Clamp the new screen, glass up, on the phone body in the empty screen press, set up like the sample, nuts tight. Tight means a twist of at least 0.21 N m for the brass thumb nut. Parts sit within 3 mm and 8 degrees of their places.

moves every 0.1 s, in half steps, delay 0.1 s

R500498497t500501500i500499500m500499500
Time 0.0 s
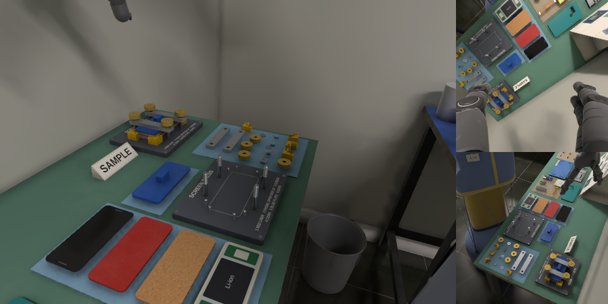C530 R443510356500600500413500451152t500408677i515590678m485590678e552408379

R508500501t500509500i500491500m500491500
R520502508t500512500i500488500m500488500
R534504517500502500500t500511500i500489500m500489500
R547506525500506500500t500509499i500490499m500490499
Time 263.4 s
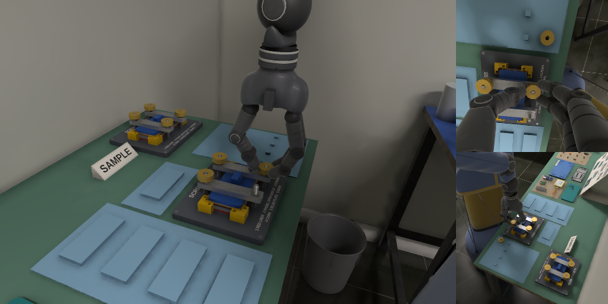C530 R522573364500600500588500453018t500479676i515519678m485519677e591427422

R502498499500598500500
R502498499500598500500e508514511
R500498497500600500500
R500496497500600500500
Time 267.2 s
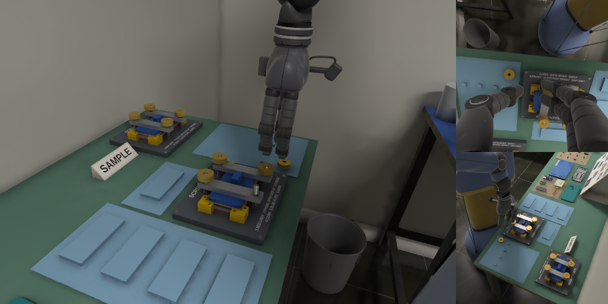C530 R529567374500600500485500401031t500472676i515526678m485526678e607427427

R511516519501410502500e515510507
R510516517501410502500e516508508
R510516517500410500500e513508508
R511518519500410500500e512508506
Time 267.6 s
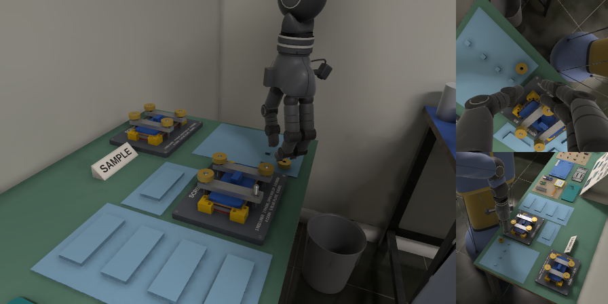C530 R531571379500600500549500413031t500472676i515526678m485526678e610429428

R511518519501410502500
R511518519501410502500
R511518519501410502500e512508506
R512518521503422500500
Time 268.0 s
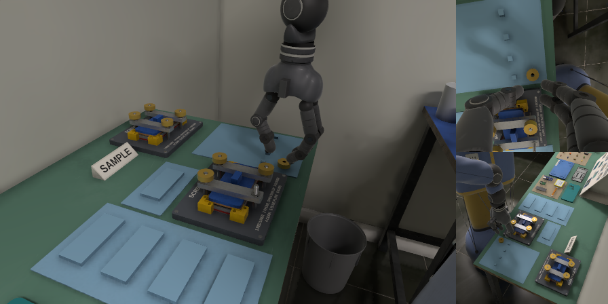C530 R534576384500600500593500462031t500472676i515526678m485526678e612430429

R512518521502444499500
R509516516500468500500
R506508508
hold
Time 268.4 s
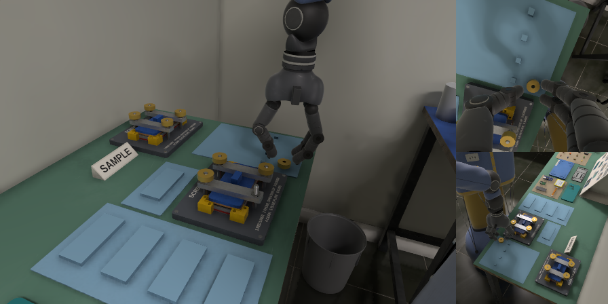C530 R536579387500600500599500489031t500472676i515526678m485526678e614432431

hold
hold
R498506497
R499514498502498499500
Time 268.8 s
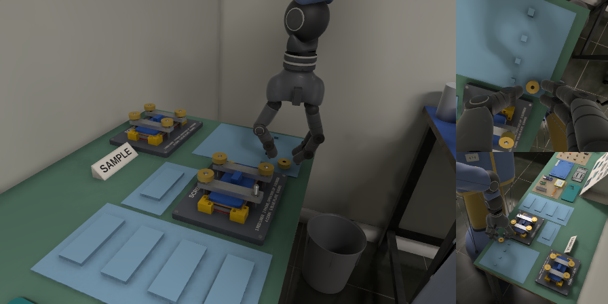C530 R536580387500600500599500489031t500472676i515526678m485526678e614432431

R499516498
R499514498500500500500
R499512498
R500510497
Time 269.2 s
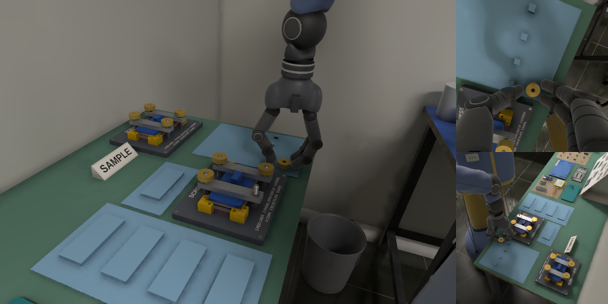C530 R536583388500600500599500490031t500472676i515526678m485526678e612435432

hold
hold
hold
R499498498t500504500i500495500m500496500
hold
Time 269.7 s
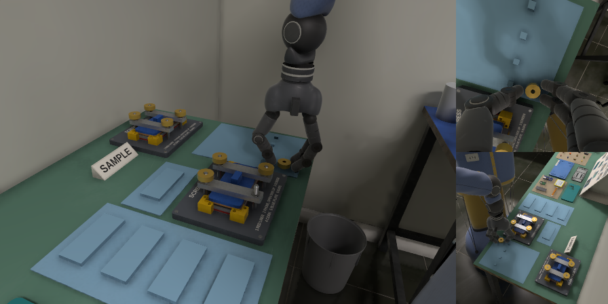C530 R536584387500600500599500490030t500473676i515525678m485526678e612436432

Rt500504500i500495500
Rt500504500i500495500m500496500
Rt500504500i500495500m500496500
Rt500504500i500495500m500496500
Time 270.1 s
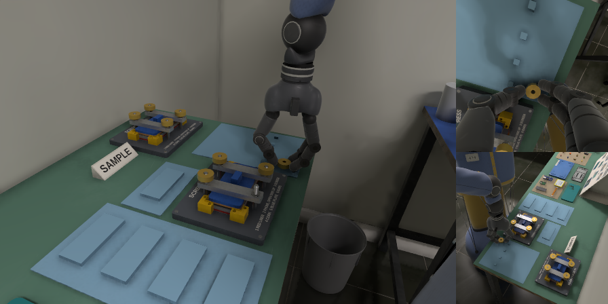C530 R536584388500600500599500490021t500477677i515520679m485521678e612436432

Rt500499500i500500499m500496500
Rt500503499i500497499m500499500
Rt500507497i500494497m500496498
Rt500512496i500491497m500494497
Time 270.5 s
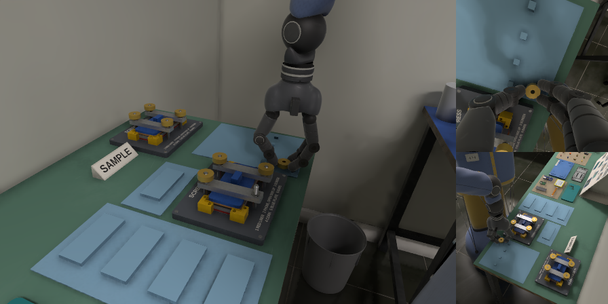C530 R536584388500600500599500490019t500478676i515519678m485520678e612436432

R500492497t500512496i500490497m500492497
R499480496500498500500i500491497e507484493
R498464494500484500500
R495450489500460500500
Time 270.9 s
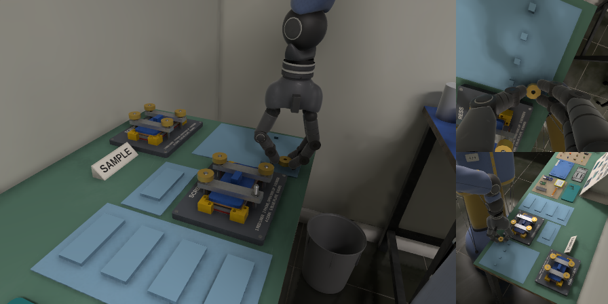C530 R536581387500600500600500494017t500479676i515519678m485519677e613432431

R489442481500434500500
R484444470500412500500e496454471
R480454458500398500500e480456468
R476466449500394500500e466464470
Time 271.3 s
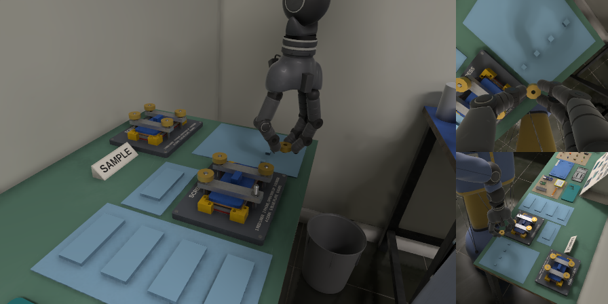C530 R533570382500600500585500553017t500479676i515519678m485519677e611422424

R473480441500394500500e457474474
R471488439500394500500e449482473
R471492439500394500500e447486474
R471492439498394501500e450486474
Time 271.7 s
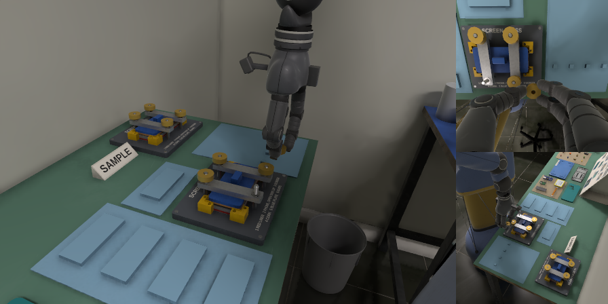C530 R528567371500600501532499595017t500479676i515519678m485519677e603418419

R473494438498394501500e450486472
R471494439498394501500e449488470
R470496438500400500500e447492471
R473496441500412500500e447494471
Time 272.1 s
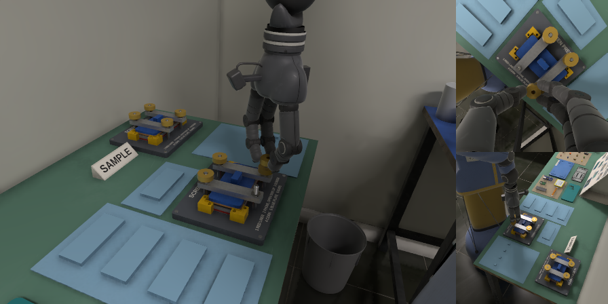C530 R521566357500600501448499586017t500479676i515519678m485519677e587413410

R476502449497436500500e457498477
R482508461497466500500e466506487
R490510475500488500500e476512497
Re492508503
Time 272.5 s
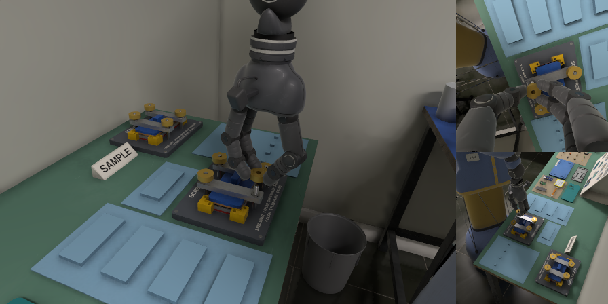C530 R517568348501600500424500565017t500479676i515519678m485519677e579413406

hold
R500498497498500501500
hold
R499498498
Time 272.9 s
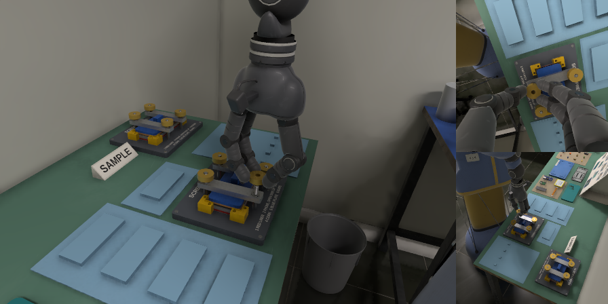C530 R517568348500600500424500565017t500479676i515519678m485519677e579414406

hold
R498502497
R499506496
R499508496
R499508498
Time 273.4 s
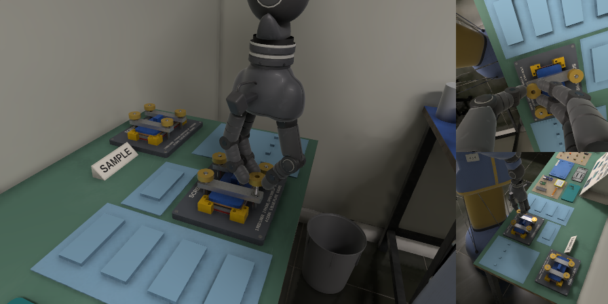C530 R517569348500600500424500565017t500479676i515519678m485519677e578415407

R499510498
R500510497
R499510496
R500508497
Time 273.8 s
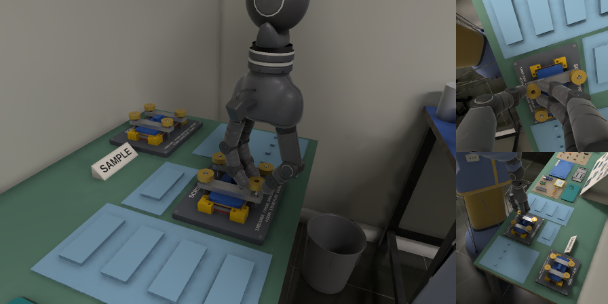C530 R517571348500600500424500565017t500479676i515519678m485519677e577416407

R499508498
R499506498
R500498497
hold
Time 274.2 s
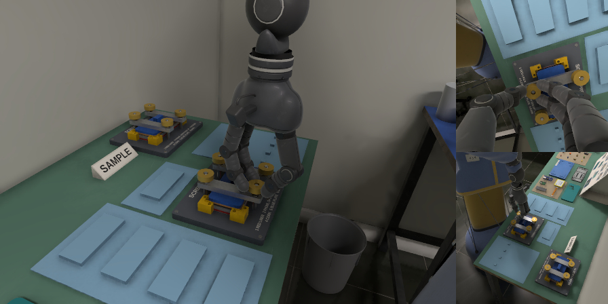C530 R517573348500600500424500565017t500479676i515518677m485519677e576417408

hold
hold
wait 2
R498500497502530499500
R498502497502560499500
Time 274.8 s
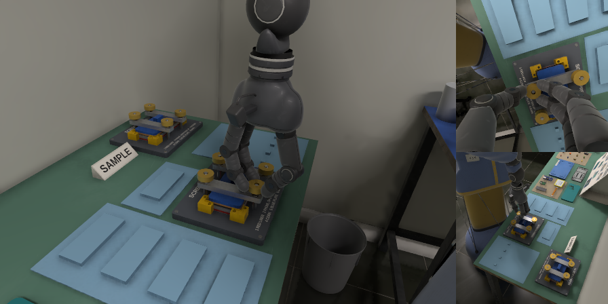C530 R517572348500600500426500567017t500479676i515518678m485519677e576417408

R498502497500580500500e502514513
R497500500500592500500
R498500497500598500500e502516513
R498502497500600500500
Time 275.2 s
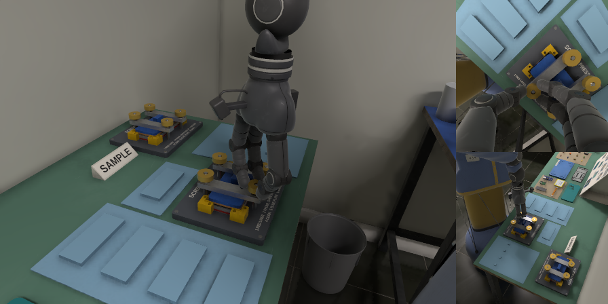C530 R517572348500600500478500598017t500479676i515518677m485519677e576420410

R498502497500598500500e500518514
R499500498500598500500
R499500498500600500500e501516512
R499502498499600498500i500493498m500492497
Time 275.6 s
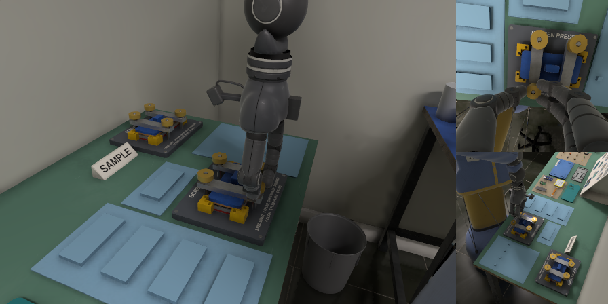C530 R516573348500600500540500592017t500479676i515518677m485519677e576422412

R499500498499600498500e501518512
R499500498502598499500
R499502498502598499500
R499500498500600500500e505518514
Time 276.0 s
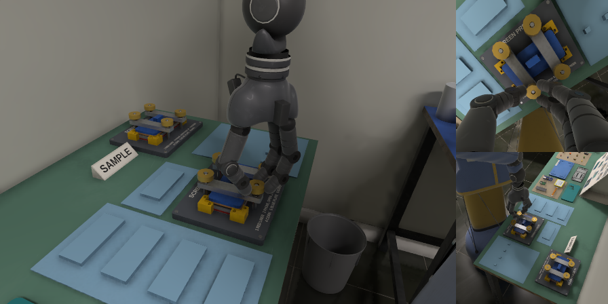C530 R516573349500600500591500542017t500479676i515518678m485519677e576425414

R499500498500600500500
R499502498500598500500e504516512
R499500498500598500500
R500500497500598500500
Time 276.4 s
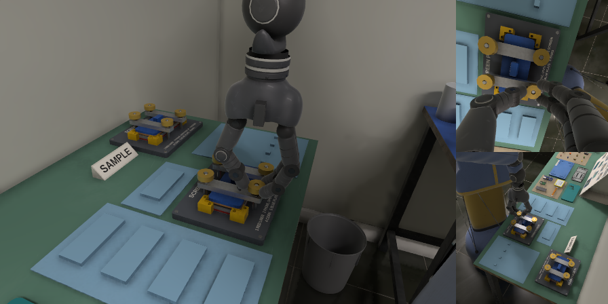C530 R516573349500600500592500462017t500480676i515518678m485519677e577428417

R500502497500598500500e503516510
R500500497502598499500
R500500497502598499500
R500502497500598500500e505520514
